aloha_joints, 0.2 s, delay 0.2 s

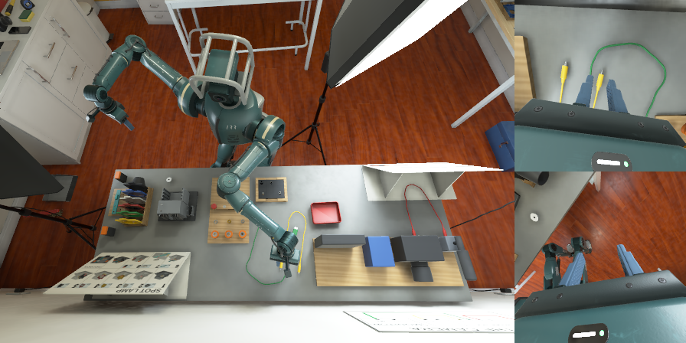R joints 4 123 13 106 127 -96 21, 340 -396 237, 0 0 -100, 0 -100 0, 60. L joints 103 -7 100 92 95 72 113, 474 532 60, 31 14 -94, 35 -94 -2, 26. Torso joints 254. Base. Camera 524 491 1143, -30 -24 -92, -53 85 -4
[1.793, -0.125, 1.738, 1.606, 1.665, 1.258, 1.973, 0.24, 0.073, 2.149, 0.231, 1.853, 2.212, -1.674, 0.363, 0.54, 0.254, 0.000, 0.000, 0.000]

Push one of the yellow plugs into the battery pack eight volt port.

[1.731, -0.138, 1.796, 1.633, 1.745, 1.202, 1.929, 0.24, 0.074, 2.149, 0.231, 1.853, 2.211, -1.674, 0.363, 0.54, 0.254, 0.000, 0.000, 0.000]
